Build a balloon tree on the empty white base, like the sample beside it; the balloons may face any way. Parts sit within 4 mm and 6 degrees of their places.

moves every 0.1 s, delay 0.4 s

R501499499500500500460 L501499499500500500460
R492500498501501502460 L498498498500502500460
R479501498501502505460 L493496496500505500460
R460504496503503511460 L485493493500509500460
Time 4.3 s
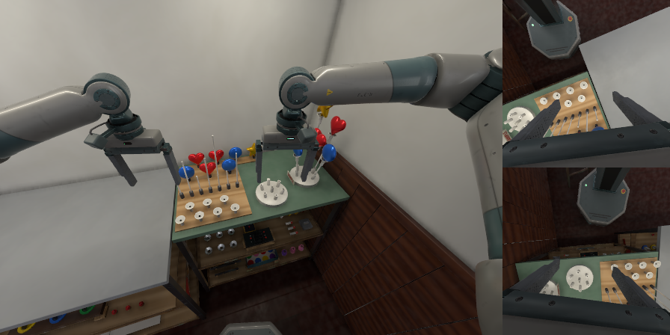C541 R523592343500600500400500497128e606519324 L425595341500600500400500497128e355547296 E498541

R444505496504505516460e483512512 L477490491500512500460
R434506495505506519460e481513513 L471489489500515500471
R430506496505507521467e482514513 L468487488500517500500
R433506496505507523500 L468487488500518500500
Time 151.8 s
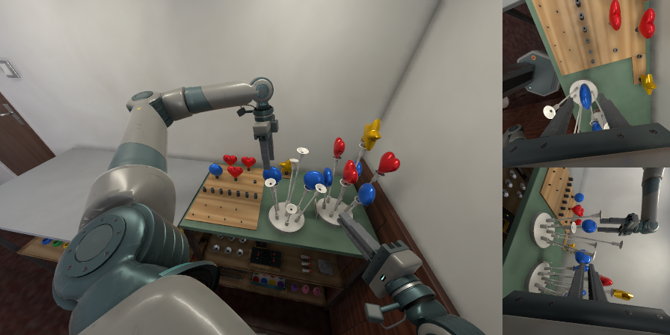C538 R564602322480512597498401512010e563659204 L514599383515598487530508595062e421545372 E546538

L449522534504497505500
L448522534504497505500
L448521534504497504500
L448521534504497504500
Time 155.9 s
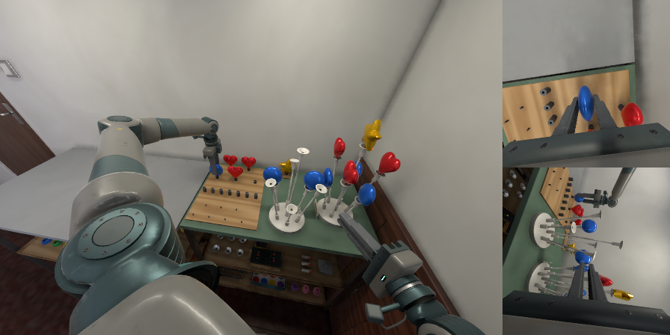C538 R565602322480512597498401512010e564659204 L451646429500600500517500598035e402557362 E546538

Re499500502 L527440484502502500500e503488502
L531442481502503500500
L533443477502503500500
L536444473502504500500
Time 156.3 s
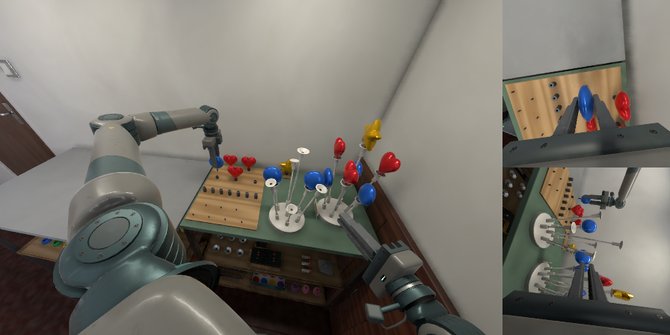C538 R565602322480512597498401512010e564659204 L455629427500600502519498598035e400555361 E546538

L537449470502503500500
L539453468502503500500
L540457465502503500500
L541460462502504500500
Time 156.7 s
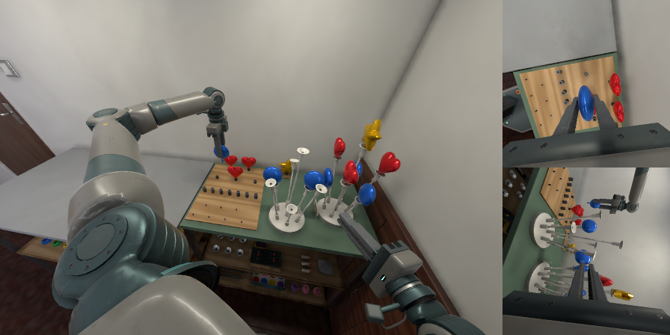C538 R565602322480512597498401512010e564659204 L466610420500600505522495597035e401551362 E546538

L541464459502504500500
L542467457502504500500e523482511
L543472455502504500500
L544476453502504500500
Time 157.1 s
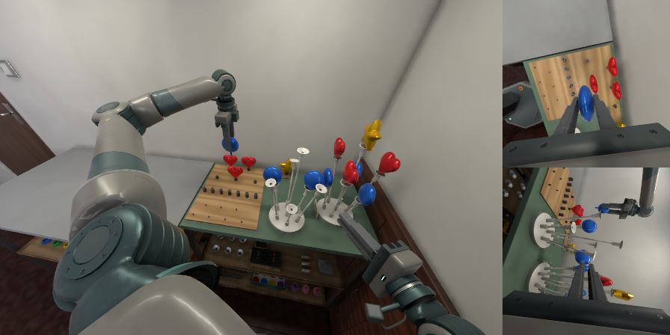C538 R565602322480512597498401512010e564659204 L479595409501600508526492596035e406547365 E546538

L544481451502504500500
L544485449502504499500
L543489448502503499500
L542494446502503499500e539483511
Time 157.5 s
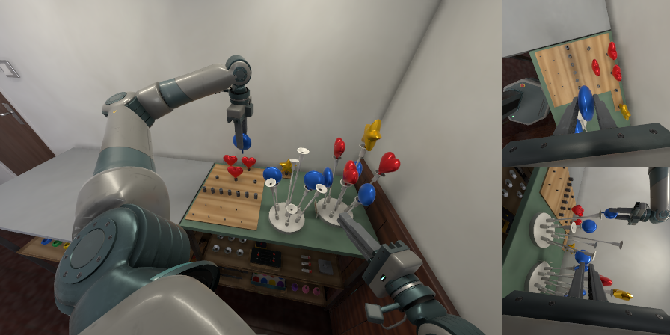C538 R565602322480512597498401512010e563659204 L494585395501599511531489595035e414541369 E546538

L541499446502503500500e541480510
L541504445502504500500
L539510445502504500500
L538516445502504499500
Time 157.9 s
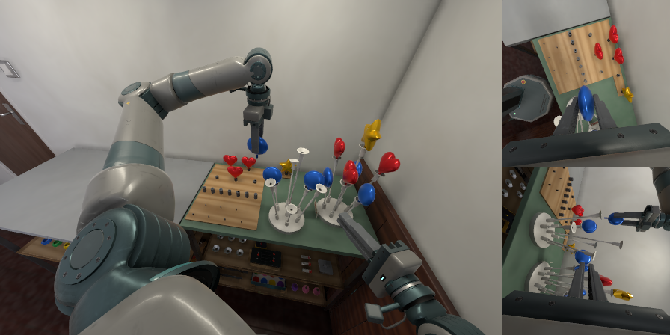C538 R565602322480512597498401512010e563659204 L509581377502599514534486593035e426536373 E546538

L535523447502503499500
L533530449501503499500
L529537454501502500500e553502505
L524544462501502500500e548509504
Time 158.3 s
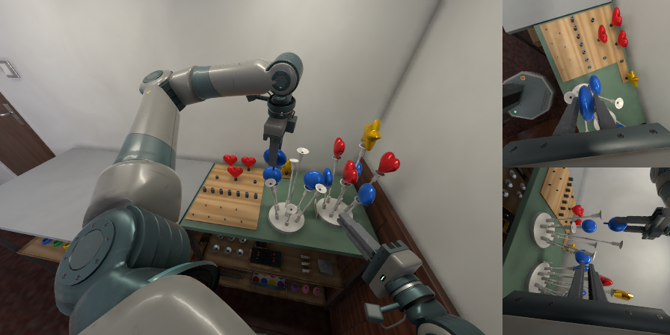C538 R564602322480512597498401512010e563659204 L522584359502598518538483591035e442530376 E546538

L517543473501502500500
L509538486
L504526495500501499500
L501514499
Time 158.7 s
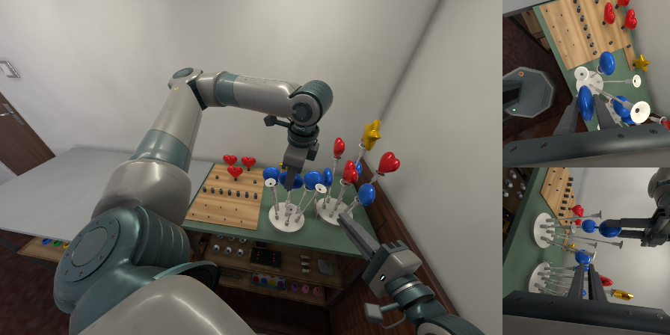C538 R564602322480512597498401512010e563659204 L532596344502598520541481589035e461530378 E546538

hold
hold
L500499498
hold
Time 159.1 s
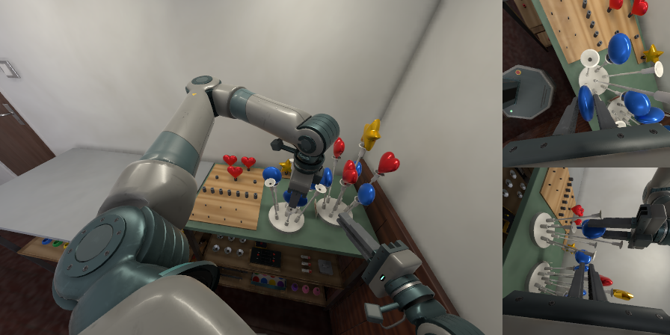C538 R564602322480512597498401512010e563659204 L535607340503598520542480589035e466535378 E546538

L500502499
L500507500
L500510500
L500511501
L500510501
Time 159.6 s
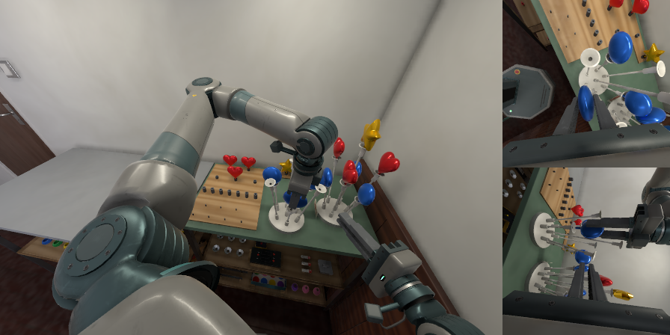C538 R564602322480512597498401512010e563659204 L535607341503598520542480589035e466536379 E546538

L500510501
L500508501
hold
L500501500
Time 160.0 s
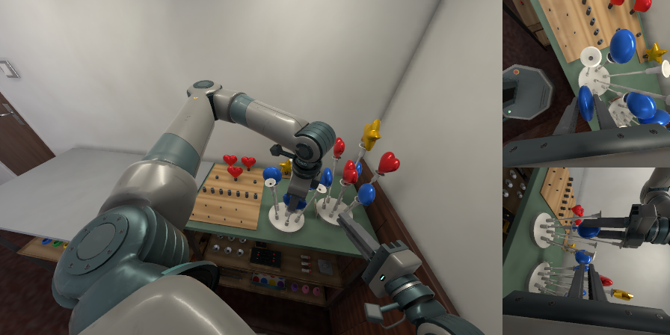C538 R564602322480512597498401512010e563659204 L535611341503598520542481589035e466538379 E546538

hold
hold
L500499499500500500527
hold
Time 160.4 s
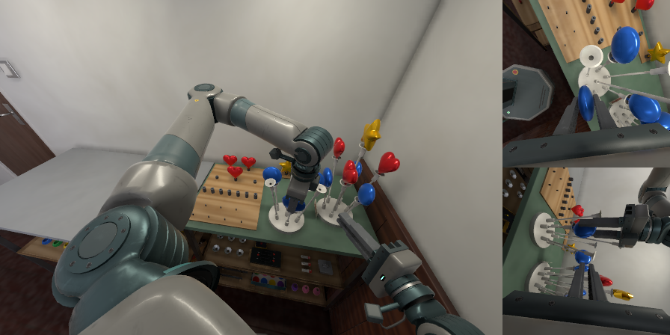C538 R564602322480512597498401512010e563659204 L535613342503598520542480589035e465540379 E546538

hold
L500499498
L500493497
L500481494
L499467492
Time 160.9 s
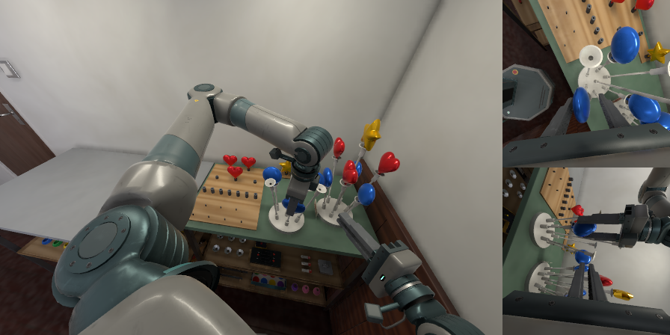C538 R564602322480512597498401512010e563659204 L535613342503598520542481589062e465540379 E546538

L498457490e500472495
L494457494
L486462502499499500500
L475470516
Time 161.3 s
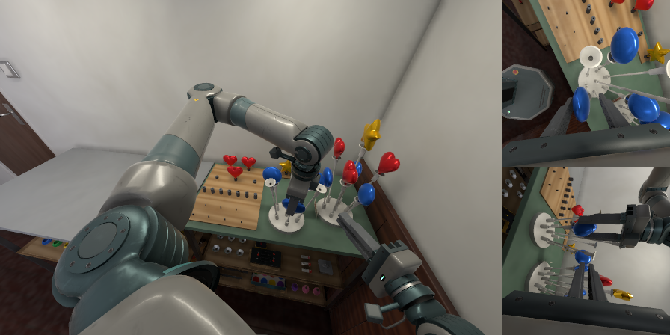C538 R564602322480512597498401512010e563659204 L535610341504598520542481589062e466537379 E546538

L464476531498497500500
L458483543498496500500
L456490550497496501500
L458498553497496501500
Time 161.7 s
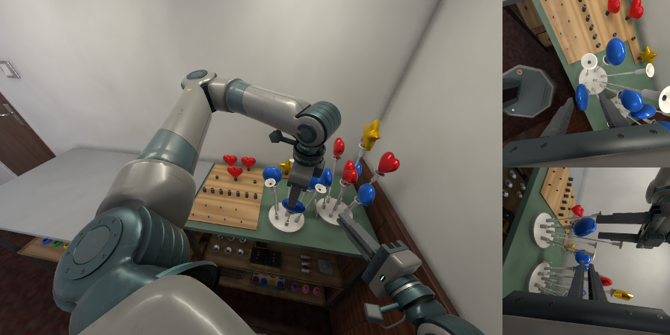C538 R564602322480512597498401512010e563659204 L532597341504598519542481589062e459530378 E546538

L460504555497495501500e442522489
L463510556497495501500e449521488
L464515556497494501500e457520488
L466519555497495501500e465519489
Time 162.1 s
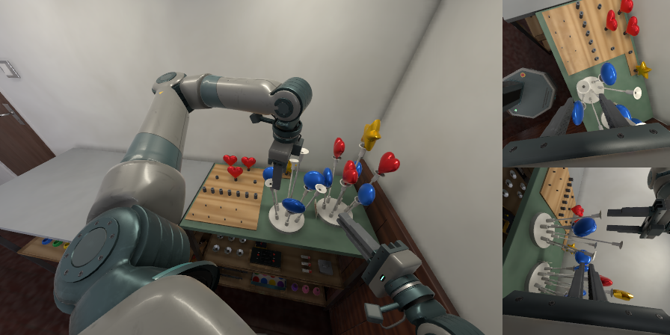C538 R564602322480512597498401512010e563659204 L519591355503599516538484591062e436535376 E546538

L467524555497494500500e470518489
L468527554497495500500e475516490
L469529554497495500500
L470531553497495501500
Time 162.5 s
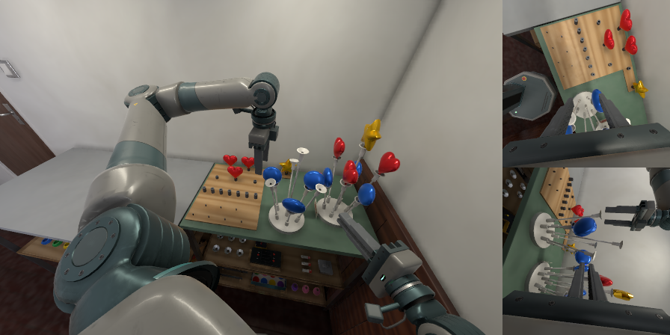C538 R564602322480512597498401512010e563659204 L506595375502599511533489594062e420542372 E546538

L471534552497495501500
L472536550498495501500
L472538549498495500500
L473540547498495500500
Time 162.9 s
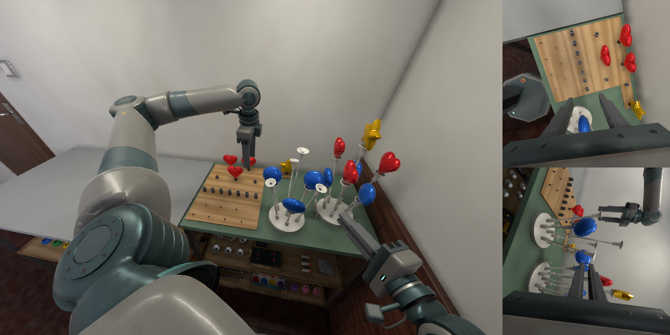C538 R565602322480512597498401512010e564659204 L495604394501600506527494596062e412547368 E546538

L474542544499496500500
L479540536499497500500
L486534524e508505503
L493524513
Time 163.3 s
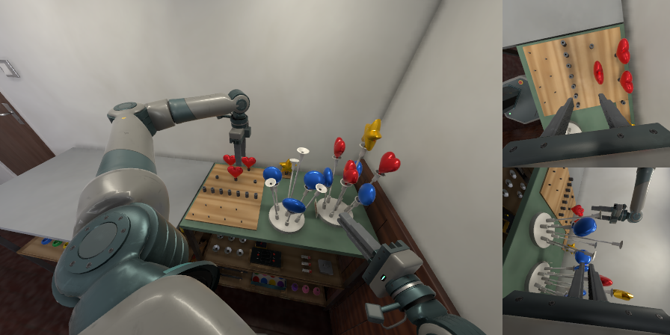C538 R565602322480512597498401512010e564659204 L485617411500600502521498598062e411551368 E546538

L498512505
hold
L501500499
hold
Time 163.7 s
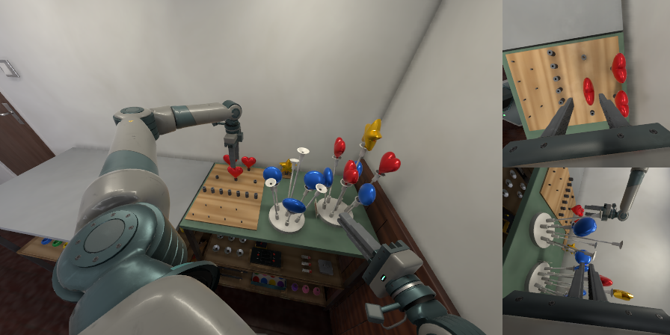C538 R565602322480512597498401512010e564659204 L478630423500600499518501598062e413553369 E546538

hold
hold
hold
L501498498
